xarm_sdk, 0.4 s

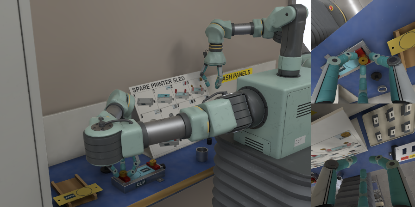R 527 -181 220, 0 0 -100, -70 -72 0, 35, tips 0 -25 146, 22 12 147, -22 13 147. L 333 405 60, 0 0 -100, -3 100 0, 33, tips 0 24 147, 21 -12 147, -21 -13 147. Base. Camera -637 947 672, 78 -54 -32, -57 -82 -1
right.set_servo_cartesian([526.7, -181.4, 220.4, -179.9, 0.0, -44.2])
right.set_gripper_position(208)
right.move_thumb(0.0, -25.5, 146.2)
right.move_index(21.7, 12.5, 146.7)
right.move_middle(-22.0, 13.2, 146.8)
left.set_servo_cartesian([333.2, 404.5, 60.3, -179.9, -0.1, -178.0])
left.set_gripper_position(197)
left.move_thumb(0.0, 24.3, 146.6)
left.move_index(20.9, -12.0, 146.7)
left.move_middle(-21.3, -12.9, 146.8)
base.move(0.0, 0.0, 0.0)

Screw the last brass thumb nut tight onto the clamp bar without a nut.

right.set_servo_cartesian([526.8, -181.4, 220.3, -179.8, -0.1, -44.2])
right.set_gripper_position(207)
right.move_thumb(0.0, -25.2, 146.2)
right.move_index(21.9, 12.7, 146.8)
right.move_middle(-21.2, 13.2, 146.1)
left.set_servo_cartesian([333.1, 404.7, 58.0, -179.9, -0.2, -124.4])
left.set_gripper_position(198)
left.move_thumb(0.0, 24.0, 146.7)
left.move_index(21.1, -12.2, 146.8)
left.move_middle(-21.3, -12.8, 146.8)
base.move(0.1, -0.1, 0.0)
